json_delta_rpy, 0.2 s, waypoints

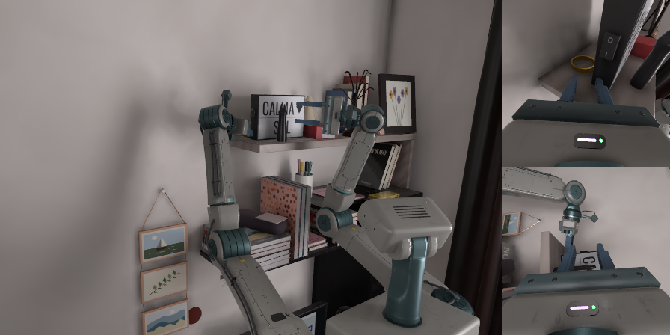R 492 -74 1927, 72 70 5, -2 -5 100, 40. L 687 -8 1850, 49 -83 -27, -86 -50 -2, 35. Camera -350 703 1985, 80 -57 -20, -58 -81 2

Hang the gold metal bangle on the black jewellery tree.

{"right": {"position": {"x": 0.8, "y": -0.6, "z": -0.2}, "rotation": {"roll": 0.0, "pitch": 0.1, "yaw": 0.0}}, "left": {"position": {"x": 1.0, "y": -5.7, "z": -0.2}}}
